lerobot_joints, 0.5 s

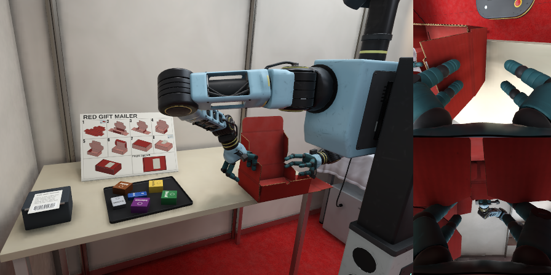R joints 28 60 -77 96 -13 50 -41, 333 -89 876, 1 99 -11, -100 1 2, 70, tips 18 -43 131, 19 43 131, -19 42 131, -19 -43 131. L joints 86 75 -118 128 -89 45 132, 326 176 885, -2 -47 -88, 4 88 -47, 59, tips 19 38 120, 19 -38 120, -19 -38 120, -19 37 120. Torso joints 742. Base. Camera -376 666 1273, 87 -40 -28, -41 -91 4
{"right_j1.pos": 28.4, "right_j2.pos": 60.4, "right_j3.pos": -77.2, "right_j4.pos": 96.4, "right_j5.pos": -13.2, "right_j6.pos": 50.0, "right_j7.pos": -41.1, "right_grip.pos": 63, "right_thumb_x.pos": 18.3, "right_thumb_y.pos": -43.3, "right_thumb_z.pos": 130.8, "right_index_x.pos": 18.6, "right_index_y.pos": 42.9, "right_index_z.pos": 131.5, "right_middle_x.pos": -18.6, "right_middle_y.pos": 42.4, "right_middle_z.pos": 131.3, "right_ring_x.pos": -18.6, "right_ring_y.pos": -43.4, "right_ring_z.pos": 131.1, "left_j1.pos": 86.1, "left_j2.pos": 75.3, "left_j3.pos": -117.6, "left_j4.pos": 127.9, "left_j5.pos": -88.9, "left_j6.pos": 45.4, "left_j7.pos": 132.1, "left_grip.pos": 53, "left_thumb_x.pos": 18.5, "left_thumb_y.pos": 37.8, "left_thumb_z.pos": 119.9, "left_index_x.pos": 18.6, "left_index_y.pos": -37.9, "left_index_z.pos": 120.0, "left_middle_x.pos": -18.6, "left_middle_y.pos": -37.8, "left_middle_z.pos": 120.5, "left_ring_x.pos": -18.6, "left_ring_y.pos": 37.5, "left_ring_z.pos": 119.8, "t1.pos": 741.7, "forward.pos": 0.0, "left.pos": 0.0, "turn_left.pos": 0.0}

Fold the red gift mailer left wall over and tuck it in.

{"right_j1.pos": 28.4, "right_j2.pos": 59.3, "right_j3.pos": -77.4, "right_j4.pos": 94.4, "right_j5.pos": -12.8, "right_j6.pos": 51.3, "right_j7.pos": -40.3, "right_grip.pos": 65, "right_thumb_x.pos": 19.6, "right_thumb_y.pos": -45.2, "right_thumb_z.pos": 131.0, "right_index_x.pos": 18.6, "right_index_y.pos": 42.8, "right_index_z.pos": 130.8, "right_middle_x.pos": -18.6, "right_middle_y.pos": 42.8, "right_middle_z.pos": 131.3, "right_ring_x.pos": -18.6, "right_ring_y.pos": -45.5, "right_ring_z.pos": 130.4, "left_j1.pos": 83.9, "left_j2.pos": 47.0, "left_j3.pos": -117.0, "left_j4.pos": 125.4, "left_j5.pos": -111.2, "left_j6.pos": 58.9, "left_j7.pos": 170.7, "left_grip.pos": 54, "left_thumb_x.pos": 18.5, "left_thumb_y.pos": 37.4, "left_thumb_z.pos": 119.7, "left_index_x.pos": 18.6, "left_index_y.pos": -38.0, "left_index_z.pos": 120.0, "left_middle_x.pos": -18.6, "left_middle_y.pos": -39.4, "left_middle_z.pos": 120.1, "left_ring_x.pos": -18.6, "left_ring_y.pos": 38.2, "left_ring_z.pos": 120.0, "t1.pos": 741.0, "forward.pos": 0.0, "left.pos": 0.1, "turn_left.pos": 0.0}
